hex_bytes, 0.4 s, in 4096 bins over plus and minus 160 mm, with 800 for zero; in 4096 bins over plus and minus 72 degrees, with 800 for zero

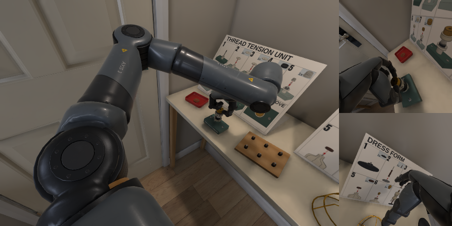R 513 243 155, 0 100 0, 98 0 22, 96, tips 17 -13 122, 29 106 123, 6 107 125, -18 107 121. L 197 390 438, -1 100 0, 65 0 -76, 10, tips 18 -27 107, 26 -64 108, 6 -44 69, -13 -40 61. Camera 471, 0 67 74, 100 0 0

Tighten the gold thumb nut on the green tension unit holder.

8037FF8008008007FF00080080080080080080080080080080080080080D7EF80D7F5808BFAFFF80A7D57F180080E7FE8007FF7CF7FF7F37E8
